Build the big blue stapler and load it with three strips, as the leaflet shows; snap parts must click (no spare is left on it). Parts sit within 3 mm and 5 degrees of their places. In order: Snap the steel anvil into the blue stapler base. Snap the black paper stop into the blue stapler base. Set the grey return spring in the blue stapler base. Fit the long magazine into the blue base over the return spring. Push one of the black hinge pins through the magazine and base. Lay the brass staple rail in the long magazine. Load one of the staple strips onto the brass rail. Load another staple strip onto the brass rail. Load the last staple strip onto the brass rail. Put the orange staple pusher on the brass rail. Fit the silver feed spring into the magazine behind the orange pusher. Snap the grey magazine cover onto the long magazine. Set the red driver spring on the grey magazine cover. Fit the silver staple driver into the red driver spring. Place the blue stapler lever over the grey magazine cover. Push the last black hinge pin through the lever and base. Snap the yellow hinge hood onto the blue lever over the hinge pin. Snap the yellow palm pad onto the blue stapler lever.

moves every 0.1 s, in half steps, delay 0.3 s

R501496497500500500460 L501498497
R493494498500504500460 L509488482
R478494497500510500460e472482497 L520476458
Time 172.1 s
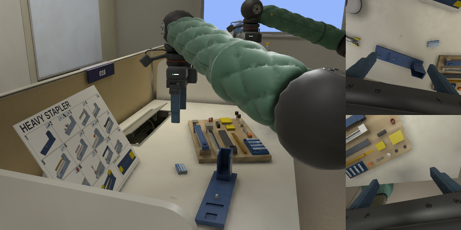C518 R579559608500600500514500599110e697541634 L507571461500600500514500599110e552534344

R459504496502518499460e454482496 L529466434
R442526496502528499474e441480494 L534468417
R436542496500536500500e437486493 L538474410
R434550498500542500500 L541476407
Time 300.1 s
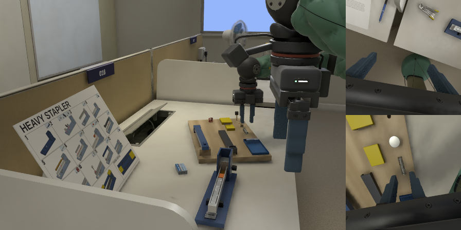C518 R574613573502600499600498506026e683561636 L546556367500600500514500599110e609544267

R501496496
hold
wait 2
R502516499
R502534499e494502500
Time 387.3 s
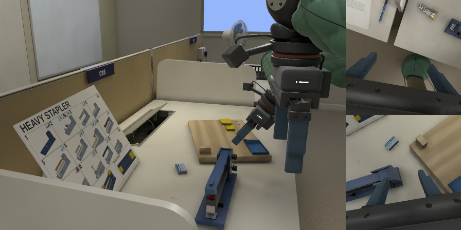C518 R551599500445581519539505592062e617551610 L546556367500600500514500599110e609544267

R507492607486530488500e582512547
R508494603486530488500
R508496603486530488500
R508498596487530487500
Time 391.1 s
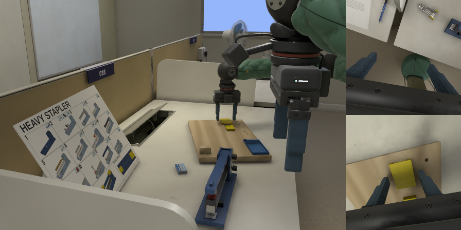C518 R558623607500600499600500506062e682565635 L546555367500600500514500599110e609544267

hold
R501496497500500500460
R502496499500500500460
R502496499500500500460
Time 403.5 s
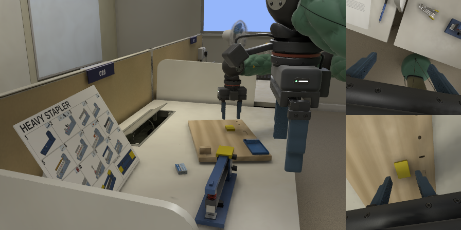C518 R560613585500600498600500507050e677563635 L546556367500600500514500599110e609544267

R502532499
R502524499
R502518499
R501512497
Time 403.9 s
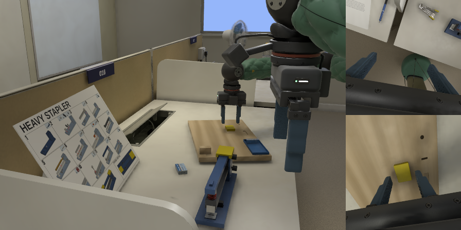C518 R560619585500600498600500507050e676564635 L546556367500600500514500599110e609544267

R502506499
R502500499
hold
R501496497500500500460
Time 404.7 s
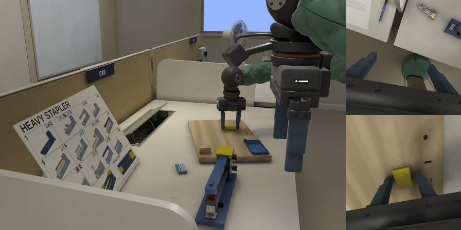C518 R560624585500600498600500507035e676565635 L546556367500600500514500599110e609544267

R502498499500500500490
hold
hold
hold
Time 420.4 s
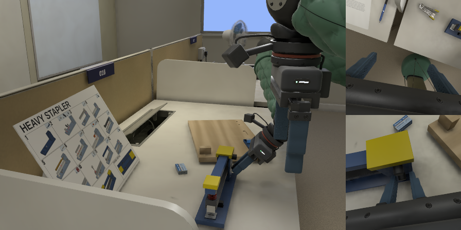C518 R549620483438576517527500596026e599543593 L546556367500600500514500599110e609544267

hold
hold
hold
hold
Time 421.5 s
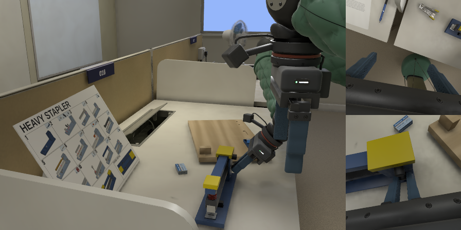C518 R548620482438577517526500596014e599543593 L546556367500600500514500599110e609544267

hold
hold
hold
hold
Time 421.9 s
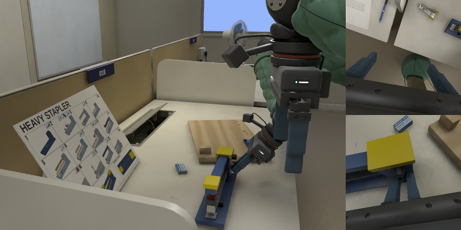C518 R548620482438577517526500596014e599543593 L546556367500600500514500599110e609544267

R501498502
R499498503500500500512
hold
hold
hold
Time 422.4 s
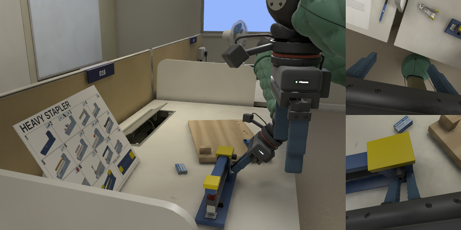C518 R548620482438577517526500596014e599543593 L546556367500600500514500599110e609544267

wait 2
R508490499
R515480499
R524464496
R530448495500500500540
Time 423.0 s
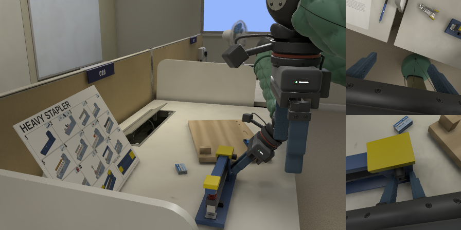C518 R548620482438577517526500596026e599542593 L546556367500600500514500599110e609544267

R533430491500500500540
R531414492500500500540
R524402496500500500531e521442500
R516400499
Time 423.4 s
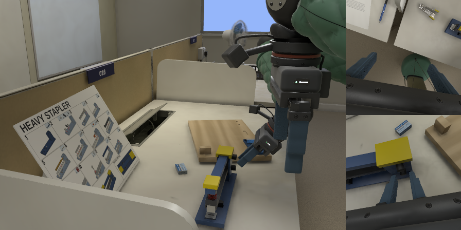C518 R554610481438577517526500596039e601537593 L546556367500600500514500599110e609544267

R510406499
R506420500
R503444501
R503464501
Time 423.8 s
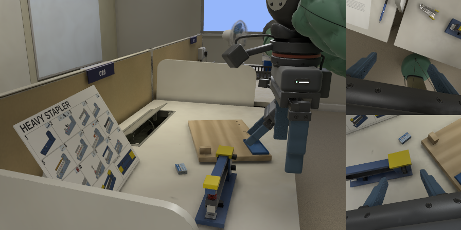C518 R557592480438576517526500597070e605527593 L546556367500600500514500599110e609544267

R501480502
hold
hold
hold
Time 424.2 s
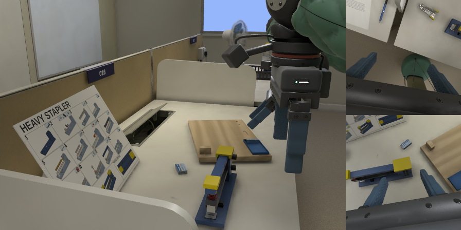C518 R557581480438577517526500597070e609521594 L546556367500600500514500599110e609544267

hold
hold
R502500499
hold
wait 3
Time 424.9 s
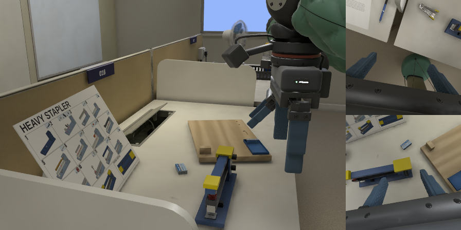C518 R557581480438577517526500596070e609521594 L546556367500600500514500599110e609544267

hold
hold
hold
hold
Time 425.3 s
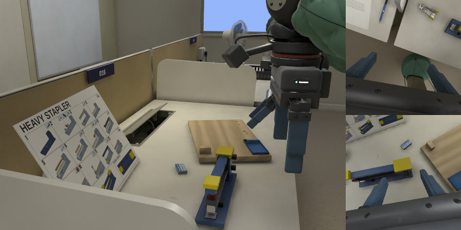C518 R557581480438577517526500596070e609521594 L546556367500600500514500599110e609544267

hold
hold
hold
hold
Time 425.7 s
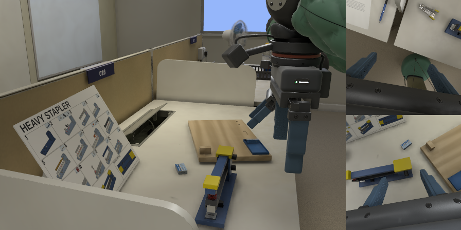C518 R557581480438577517526500596070e609521594 L546556367500600500514500599110e609544267

done
